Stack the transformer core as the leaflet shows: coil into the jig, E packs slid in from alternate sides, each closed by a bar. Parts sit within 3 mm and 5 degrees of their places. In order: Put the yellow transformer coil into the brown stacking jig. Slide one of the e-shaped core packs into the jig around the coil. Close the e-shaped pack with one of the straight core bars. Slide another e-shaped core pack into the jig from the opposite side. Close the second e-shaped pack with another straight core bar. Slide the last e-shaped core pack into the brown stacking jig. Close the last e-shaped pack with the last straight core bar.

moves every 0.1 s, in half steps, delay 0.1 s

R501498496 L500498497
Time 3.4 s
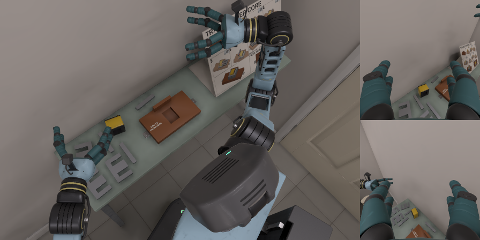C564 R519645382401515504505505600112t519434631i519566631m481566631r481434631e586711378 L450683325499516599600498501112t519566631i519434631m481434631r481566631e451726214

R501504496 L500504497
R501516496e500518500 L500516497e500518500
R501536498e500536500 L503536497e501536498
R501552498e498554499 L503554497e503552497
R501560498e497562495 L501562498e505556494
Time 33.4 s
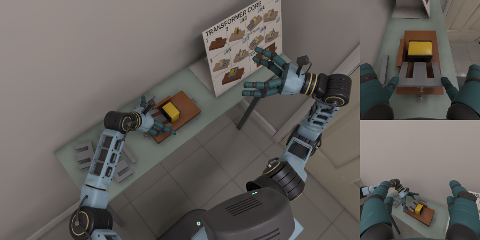C564 R564664367407515535536505593112t519434631i519566631m481566631r481434631e627731342 L497748370553573543563500423112t519592615i519408616m481448630r481552630e453721272

L495530491
L494526493
L496520494
L500514496
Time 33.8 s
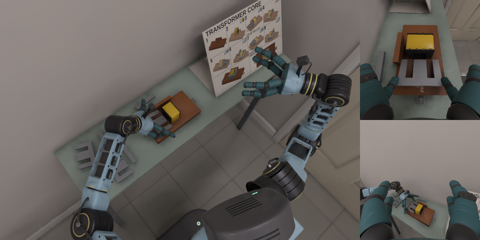C564 R564664367407515535536505593112t519434631i519566631m481566631r481434631e627731342 L497754369553573543563500423112t519592615i519408616m481448630r481552630e454724270

hold
hold
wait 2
L503498499
L506500502
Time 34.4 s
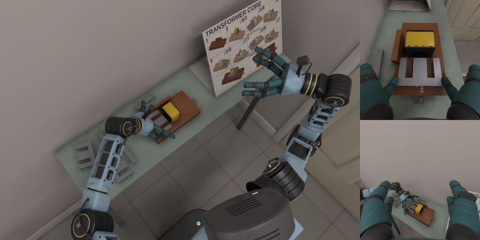C564 R564664367407515534536505593112t519434631i519566631m481566631r481434631e627731342 L497755369553573543563500423112t519592615i519408616m481448630r481552630e454725270

L509500506
L509500506
L510498506
L511498504
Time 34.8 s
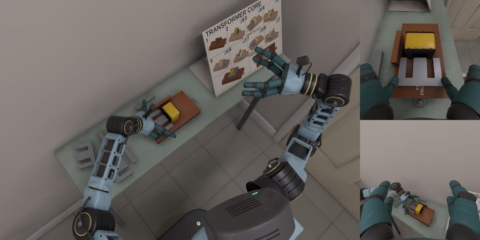C564 R564664367407515535536505593112t519434631i519566631m481566631r481434631e627731342 L498756370553573543563500423112t519592615i519408616m481448630r481552630e455724271

L511498504
L510498506
L510498506
L510498506
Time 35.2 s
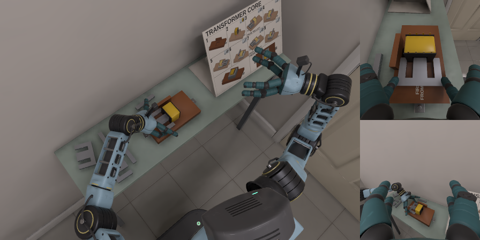C564 R564664367407515535536505593112t519434631i519566631m481566631r481434631e627731342 L500756371553573543563500423112t519592615i519408616m481448630r481552630e456724272

L510498506
L509498506
L506498502
hold
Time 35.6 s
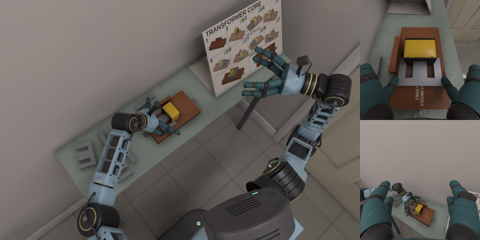C564 R564664367407515535536505593112t519434631i519566631m481566631r481434631e627731342 L502756373553573543563500423112t519592615i519408616m481448630r481552630e458723274

hold
hold
Li500499498m500501502r500497502
Lm500499502r500501502
Lm500501502r500499502
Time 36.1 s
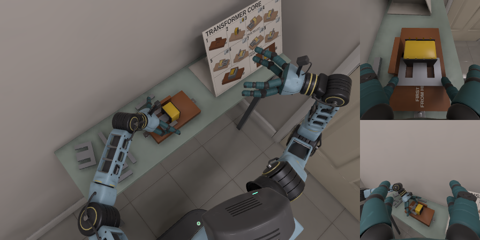C564 R564664367407515535536505593112t519434631i519566631m481566631r481434631e627731342 L502756373553573543563500423112t519592615i519408615m481446630r481553631e458723274

Lm500501502r500500502
Lm500499501r500501501
Lm500497500r500504500
hold
Lm500494498r500507498
Lm500494499r500506499
hold
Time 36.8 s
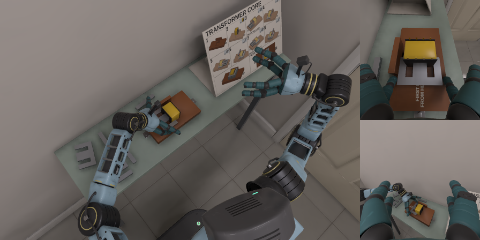C564 R564664367407515534536505593112t519434631i519566631m481566631r481434631e627731342 L502756373553573543563500423112t519592615i519407615m481442631r481559632e458723274

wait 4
L501500498
hold
hold
hold
L488498487
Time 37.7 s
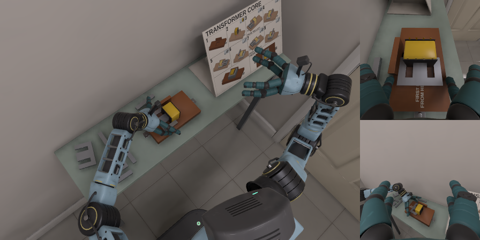C564 R564664367407515535536505593112t519434631i519566631m481566631r481434631e627731342 L502756373553573543563500423112t519592615i519407615m481437631r481563631e458723274

L477496478
L472496474
L478496479
L488498487
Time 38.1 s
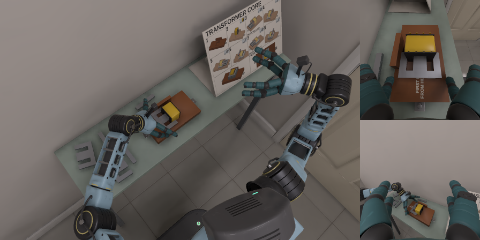C564 R564664367407515534536505593112t519434631i519566631m481566631r481434631e627731342 L498755370553573544563500423112t519592615i519407615m481437631r481563631e456724272

hold
hold
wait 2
Lm500507501r500494501
Lm500515503r500486503
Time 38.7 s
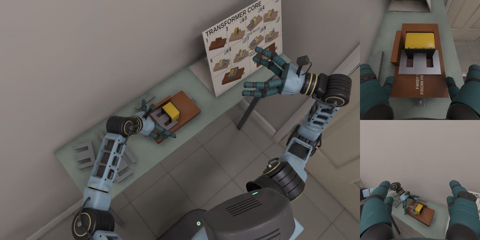C564 R564664367407515534536505593112t519434631i519566631m481566631r481434631e627731342 L498755370553573543563500423112t519592615i519407615m481437631r481563631e454724271

hold
Lm500513502r500488502
Lm500510501r500491501
Lm500509500r500491500
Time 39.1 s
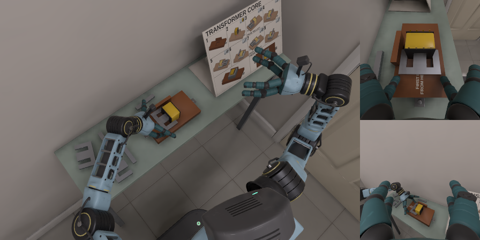C564 R564664367407515535536505593112t519434631i519566631m481566631r481434631e627731342 L498755370553573543563500423112t519592615i519407615m481449633r481552633e454724271

Lm500510500r500490500
Lm500509500r500490500
Lm500509499r500491499
Lr500492499
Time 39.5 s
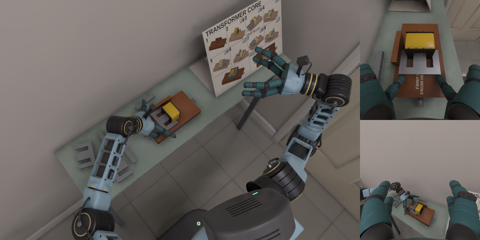C564 R564664367407515535536505593112t519434631i519566631m481566631r481434631e627731342 L498755370553573543563500423112t519592615i519407615m481459634r481543634e454724271

Lm500503499r500496499
Lm500499499r500500499
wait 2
L503500499
L506500502m500501500r500499500
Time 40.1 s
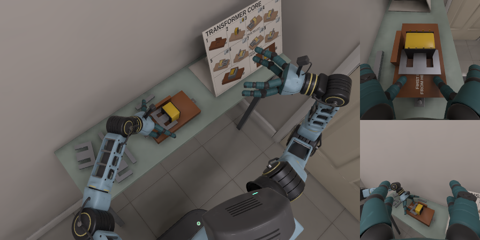C564 R564664367407515534536505593112t519434631i519566631m481566631r481434631e627731342 L498755370553573543563500423112t519592615i519407615m481464632r481537632e454724271

L509500504m500502499r500497499
L510500506m500503499r500496499
L512500507
L512498507m500501500r500499500
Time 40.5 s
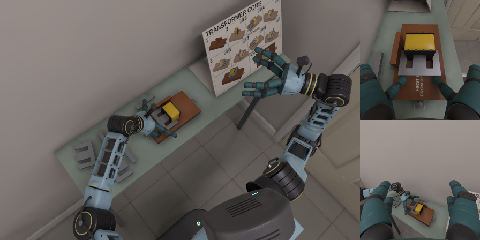C564 R564664367407515535536505593112t519434631i519566631m481566631r481434631e627731342 L498755370553573543563500423112t519592615i519407615m481464632r481536632e455724272

L510498506m500499500r500501500
L510498506m500498500r500502500
L510500506m500497500
L510500506m500498500
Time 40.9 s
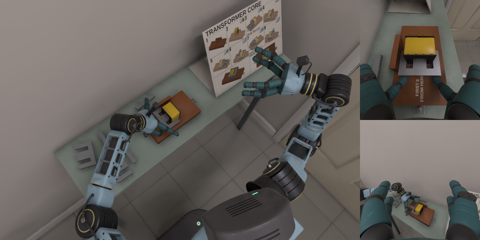C564 R564664367407515535536505593112t519434631i519566631m481566631r481434631e627731342 L500756372553573543563500423112t519592615i519407615m481466631r481534631e457724273

L510500506m500504500r500495499
L510498506r500494499
L510500506m500505499
L510500506m500503499r500497499
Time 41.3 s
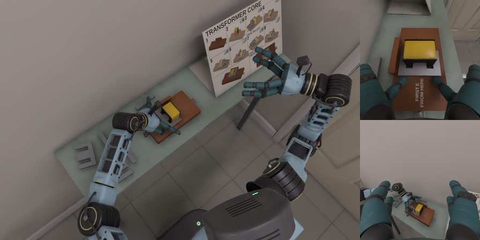C564 R564664367407515535536505593112t519434631i519566631m481566631r481434631e627731342 L502756373553573543563500423112t519592615i519407615m481465631r481534631e458723275

hold
Lm500499500
Lm500500501
L501498498500500500500
hold
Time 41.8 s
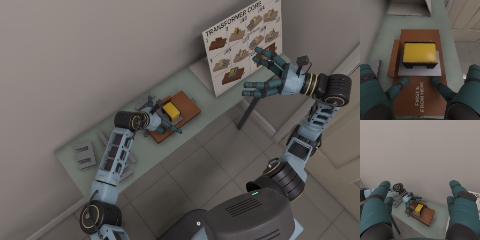C564 R564664367407515535536505593112t519434631i519566631m481566631r481434631e627731342 L503756374553573543563500423112t519592615i519407615m481468630r481530630e459723275

R499498497 L500496496t500486510i500521513m500473501r500524502
R489496500 L494486489t500474516i500527516m500458497r500533502
R474496505499502497500 L483474478m500454494
R454514512497506492500 L468462455501498498500i500514507m500462490r500521499
R434540519497508486500 L457454434503498497500m500464487
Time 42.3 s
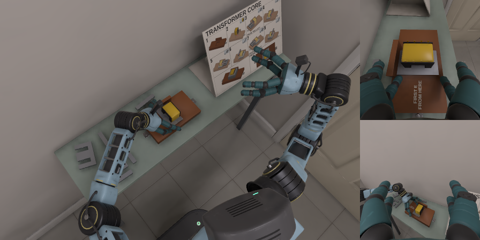C564 R563664367408516535536505593112t519434631i519566631m481566631r481434631e627730342 L503754373553573543563500423112t519571629i519428628m481452635r481556633e458723274

R421566527495512481500 L456460405503498497500m500491496r500505499
R415578529494512478500 L457464386504498495500m500508503
R414584533491514479500 L459468374504496495500m500513506
R413586535491514479500 L459470370m500510504
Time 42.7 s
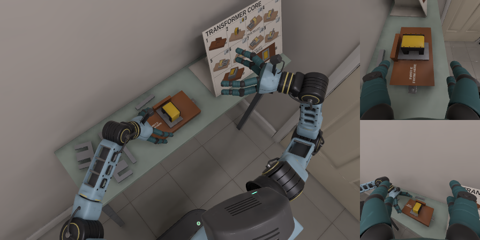C564 R550674373412526539542504591112t519434631i519566631m481566631r481434631e629729342 L495747359553572546565501424112t519567631i519434631m481424627r481566631e446724262

R410588533491514479500 L459474370502498494500
R408588526492514477500 L459474370502498494500
R406590519492514477500 L458474372502498494500
R409590513489514479500 L460472372502498494500
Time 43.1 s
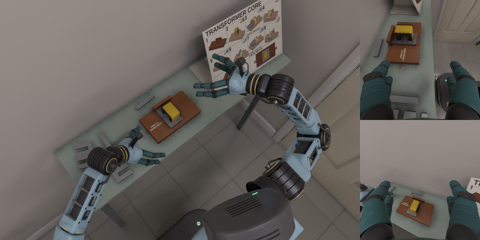C564 R535689379419539544549504587112t519434631i519566631m481566631r481434631e633721343 L488742338553569549567501426112t519566631i519434631m481433631r481566631e435726241

R416590516488516480500e505262509 L461474375
R424588519488516480500e462244504 L462476378501498496500
R417590519488512480500e406278515 L466478385501498496500
R409590518487510480500e365338531 L466480394502498494500
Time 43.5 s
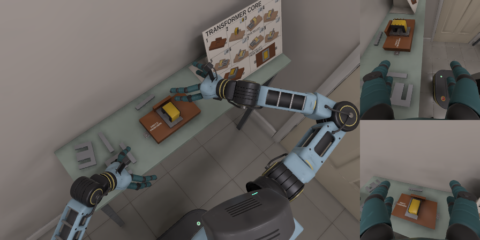C564 R522703382428550549557502582112t519434631i519566631m481566631r481434631e634685345 L482738319554567551568501427112t519566631i519434631m481434631r481566631e431721217

R405592523487510480500 L472482414
R406594525486512481500 L480484432
R408594526486512481500e349482544 L489490453501500498500
R412594526485512483500e360518544 L493494469
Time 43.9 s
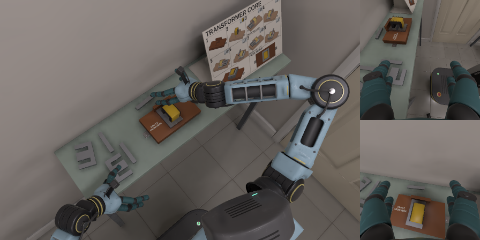C564 R505721387440564549564501577112t519434631i519566631m481566631r481434631e610662351 L476734301554565553570500428112t519566631i519434631m481434631r481566631e433711197

R423588521487512484500e381542541 L496496483
R437582518488510487500e398542531
R454568512491508490500e424534519 L501498496
R471554508492506493500
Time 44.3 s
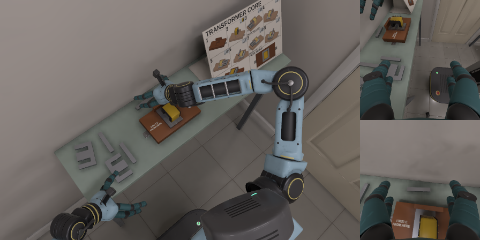C564 R491737392451574547569500572112t519434631i519566631m481566631r481434631e588666358 L475734297555564554570500428112t519566631i519434631m481434631r481566631e434707192

R486536503
R496522500
R500512500
hold
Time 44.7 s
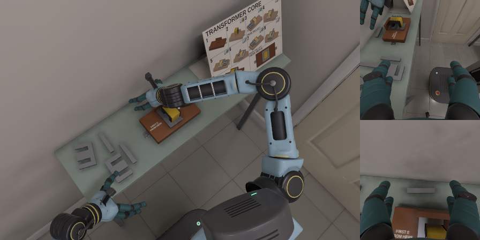C564 R487744393455577546571500570112t519434631i519566631m481566631r481434631e581669359 L475734297555564553570500428112t519566631i519434631m481434631r481566631e434706192

R503502499
hold
R503500499
hold
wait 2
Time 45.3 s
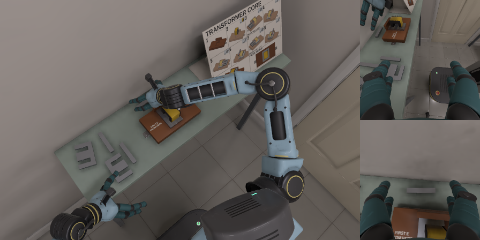C564 R487746393455577546571500570112t519434631i519566631m481566631r481434631e580670359 L475734297555564553570500428112t519566631i519434631m481434631r481566631e434706192

hold
R503498497 L503500499
L504500500
hold
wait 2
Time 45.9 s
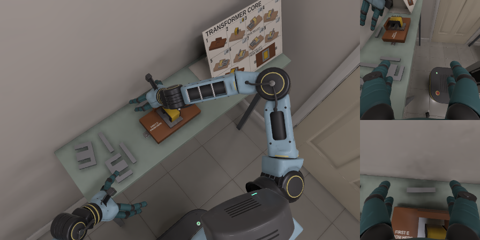C564 R487746393455577546571500570112t519434631i519566631m481566631r481434631e581669359 L475734297555564553570500428112t519566631i519434631m481434631r481566631e434707192

Rt500496499i500498500m500498500r500502500
Rt500485493i500497501
Rt500476486i500483505
Rt500479486i500483505m500497500r500503500
Rt500487490i500483504
Ri500483503
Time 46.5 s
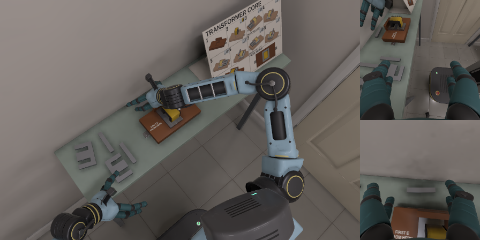C564 R487746393455577546571500570112t519416622i519558634m481564631r481436631e581669359 L475734297555564553570500428112t519566631i519434631m481434631r481566631e434707192

Ri500483501
Ri500483501
Ri500483500
Ri500483499
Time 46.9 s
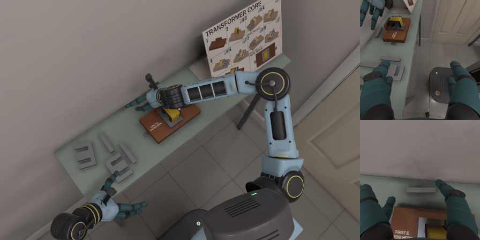C564 R487746393455577546571500570112t519408615i519536637m481561631r481439631e581669359 L475734297555564553570500428112t519566631i519434631m481434631r481566631e434707192

Ri500483498
Ri500483497
Ri500483496
R502502501i500486495
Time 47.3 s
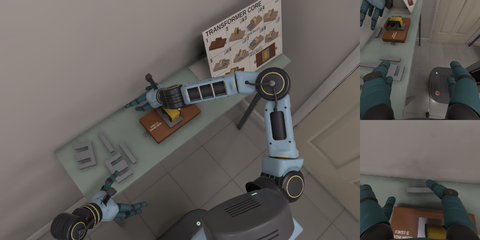C564 R487746393455577546571500570095t519408615i519520636m481561631r481439631e581669359 L475734297555564553570500428112t519566631i519434631m481434631r481566631e434707192

R494516510i500489496e489518506
R483534521i500493496e480540513
R478546528i500494496e476556518
R484540524e483548515
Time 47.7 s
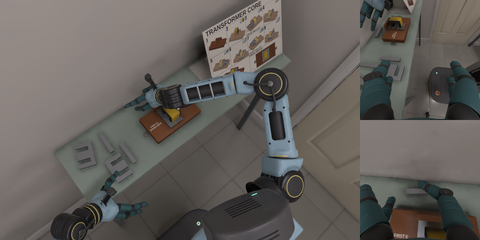C564 R487747394455577546571500570080t519408615i519504632m481561631r481439631e579672360 L475734297555564553570500428112t519566631i519434631m481434631r481566631e434707192

R493524512i500496496
R499508504501500503500i500496496
Ri500496496
Ri500496496
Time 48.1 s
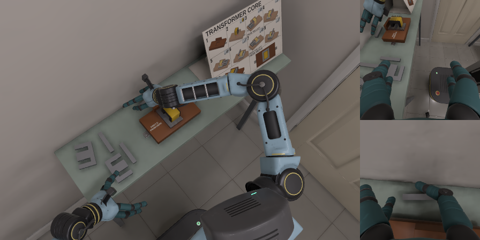C564 R484754398455577546571500570074t519408615i519498627m481561631r481439631e577678362 L475734297555564553570500428112t519566631i519434631m481434631r481566631e434707192

R503500499i500496496
R505496498i500496496
R512476492i500497496
R519452484i500497496
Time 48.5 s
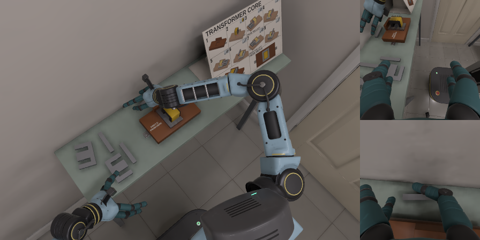C564 R484754398455576546571500570069t519408615i519494622m481561631r481439631e577678362 L475734297555564553570500428112t519566631i519434631m481434631r481566631e434707192

R530434478i500497496
R541430471i500497496
R556430468i500497496
R565434466i500498496
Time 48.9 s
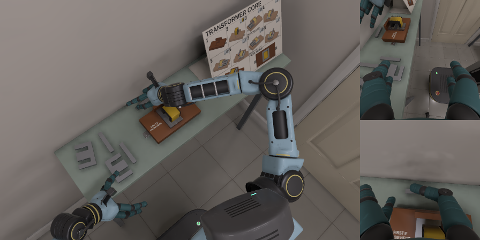C564 R488744394454576546571500570066t519408615i519490618m481561631r481439631e584673361 L475734297555564553570500428112t519566631i519434631m481434631r481566631e434707192

R579440464i500498496e589486486
R588446462i500498496e601498484
R600454460i500499497e611512479
R607460458e618526473
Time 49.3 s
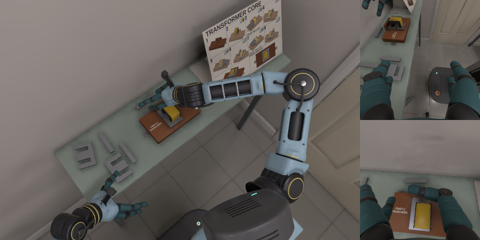C564 R503732387454576546571500570063t519408615i519487613m481561631r481439631e599669358 L475734297555564553570500428112t519566631i519434631m481434631r481566631e434707192

R614468457e623546467
R618474456i500500499e625572461
R616480458e618598456
R605486462
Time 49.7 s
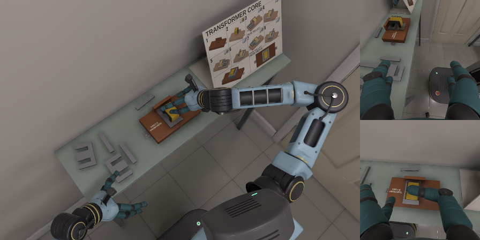C564 R522727380454576546571500570063t519408615i519487611m481561631r481439631e621677353 L475734297555564553570500428112t519566631i519434631m481434631r481566631e434707192

R571494472
R536498486
R510500495
hold
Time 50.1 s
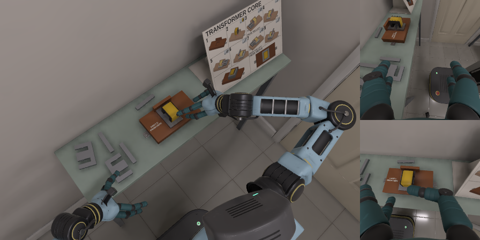C564 R534726376454576546571501570063t519408615i519487611m481561631r481439631e634693346 L476734297555564553570500428112t519566631i519434631m481434631r481566631e434707192

hold
hold
R504498501500502500500
R508498507500504500500
